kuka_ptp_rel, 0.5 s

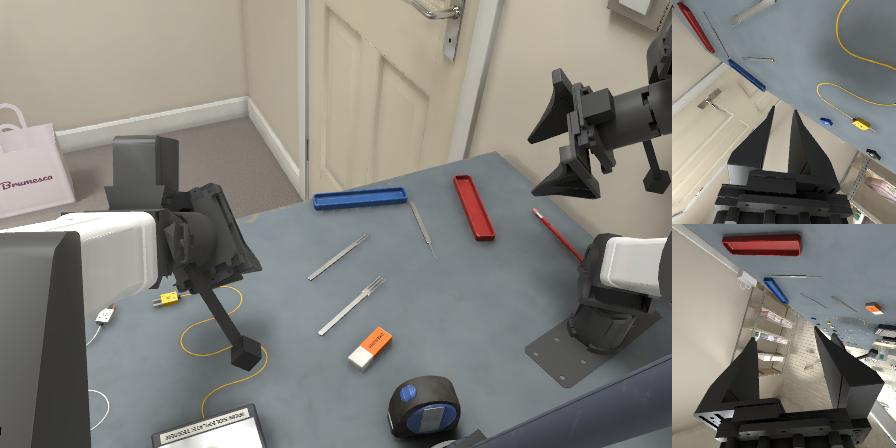R joints -50 -47 133 83 37 -108, 222 -320 158, 68 43 -59, -71 57 -41, 75. L joints 31 -8 135 5 70 24, 326 53 83, 42 -65 -63, 41 76 -51, 24. Camera -110 247 583, 60 -44 -67, -57 -82 3

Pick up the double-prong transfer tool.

L: PTP_REL {A1 5.95, A2 8.87, A3 -8.35, A4 1.58, A5 -0.37, A6 -16.22}
